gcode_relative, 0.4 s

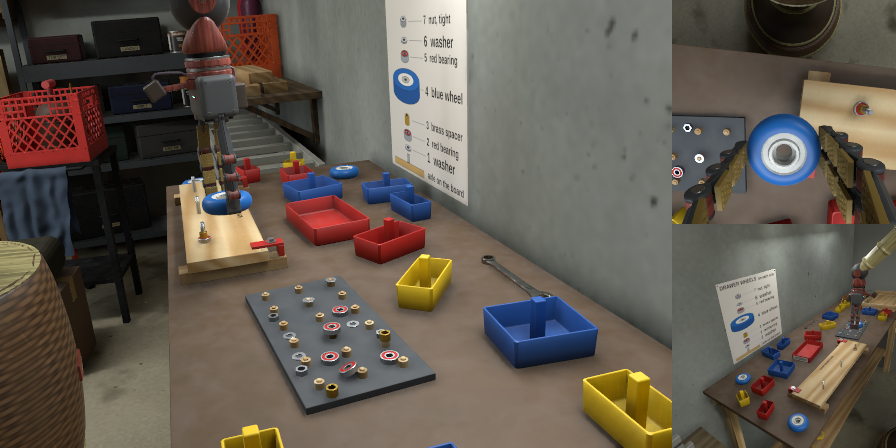R 454 -49 145, 0 -1 -100, -1 100 -1, 73. Base. Camera 274 -959 387, 35 88 -31, 92 -39 -7

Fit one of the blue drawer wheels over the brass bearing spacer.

G91 G1 X-18.3 Y86.5 Z-13.7 A0.0 B0.0 C0.0 S61.3
